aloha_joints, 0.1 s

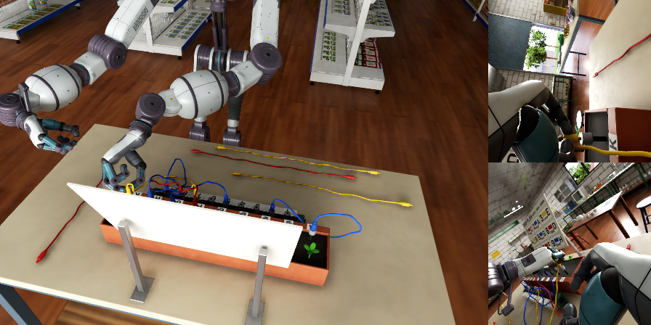R joints 58 17 2 42 85 -86 -10, 840 -226 164, -33 89 -32, 94 35 0, 12, tips 24 35 133, 26 82 135, 9 54 92. L joints 71 13 -67 62 5 -43 7, 988 8 139, 62 43 -66, -67 72 -17, 0, tips 21 -41 134, 27 -66 137, 9 -56 79. Torso joints 552. Base. Camera 1588 445 861, -74 -13 -66, -21 98 4
[1.247, 0.227, -1.167, 1.074, 0.094, -0.756, 0.125, 0.00, 0.021, -0.041, 0.134, 0.027, -0.066, 0.137, 0.009, -0.056, 0.079, 1.016, 0.301, 0.037, 0.725, 1.489, -1.506, -0.171, 0.10, 0.024, 0.035, 0.133, 0.026, 0.082, 0.135, 0.009, 0.054, 0.092, 0.552, 0.000, 0.000, 0.000]

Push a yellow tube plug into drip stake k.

[1.220, 0.235, -1.148, 1.088, 0.025, -0.721, 0.182, 0.00, 0.026, -0.057, 0.126, 0.031, -0.050, 0.126, 0.009, -0.056, 0.079, 1.020, 0.301, 0.037, 0.719, 1.489, -1.506, -0.173, 0.10, 0.024, 0.035, 0.133, 0.026, 0.082, 0.136, 0.009, 0.054, 0.092, 0.552, 0.000, 0.000, 0.000]
